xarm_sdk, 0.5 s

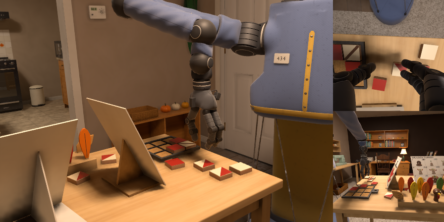R 563 -182 83, -1 0 -100, 30 95 0, 64, tips 0 -44 176, 15 42 178, -15 43 178. Camera 1443 356 435, -76 -60 -23, -61 79 -4
arm.set_servo_cartesian([563.1, -181.9, 82.9, 180.0, -0.5, 162.3])
arm.set_gripper_position(356)
arm.move_thumb(0.0, -43.8, 176.4)
arm.move_index(15.2, 42.1, 177.8)
arm.move_middle(-15.2, 42.8, 177.8)

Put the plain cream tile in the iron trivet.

arm.set_servo_cartesian([566.9, -68.6, 76.5, 179.4, -0.6, 161.1])
arm.set_gripper_position(359)
arm.move_thumb(0.0, -43.5, 176.5)
arm.move_index(15.2, 41.7, 177.8)
arm.move_middle(-15.2, 42.9, 177.7)
